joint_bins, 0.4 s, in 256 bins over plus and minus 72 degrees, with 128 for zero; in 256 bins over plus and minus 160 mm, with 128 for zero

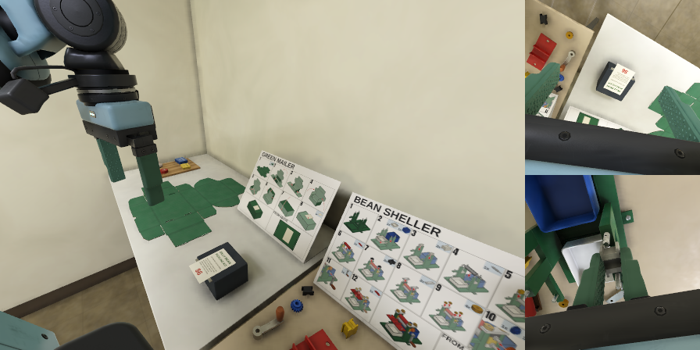R joints 121 67 -98 121 -88 88 69, 414 -316 966, -1 0 -100, -26 -97 0, 18. L joints 41 123 14 118 135 -101 31, 291 391 1231, 0 0 -100, 0 100 0, 110. Torso joints 437. Base. Head 37 25. Camera 171 55 1382, 73 55 -42, 60 -80 0

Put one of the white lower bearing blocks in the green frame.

123 127 122 128 121 120 128 0 128 128 128 128 128 128 128 255 128 128 128 128 128 128
